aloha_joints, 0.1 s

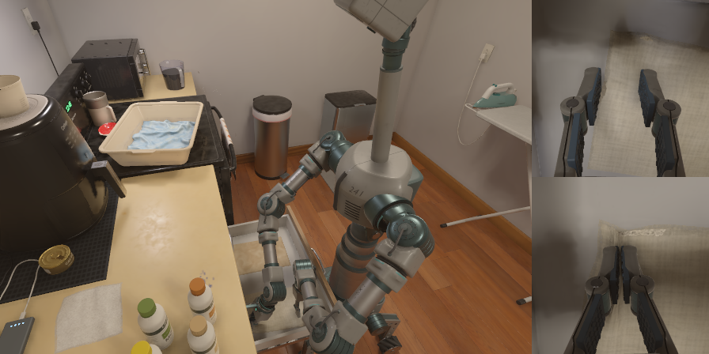R joints 64 -5 -107 66 -149 64 -88, 486 105 22, 44 1 -90, 6 -100 2, 2. L joints 63 25 -113 111 -135 87 15, 269 115 36, 0 26 -97, 100 5 1, 34. Torso joints 220. Base. Camera 568 614 1170, -21 -75 -62, -97 26 1
[1.096, 0.428, -1.973, 1.941, -2.356, 1.517, 0.254, 0.35, 1.115, -0.085, -1.870, 1.147, -2.600, 1.122, -1.538, 0.02, 0.220, 0.000, 0.000, 0.000]

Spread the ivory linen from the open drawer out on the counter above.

[1.096, 0.429, -1.973, 1.942, -2.356, 1.518, 0.255, 0.35, 1.144, -0.064, -1.865, 1.216, -2.579, 1.162, -1.527, 0.00, 0.220, 0.000, 0.000, 0.000]
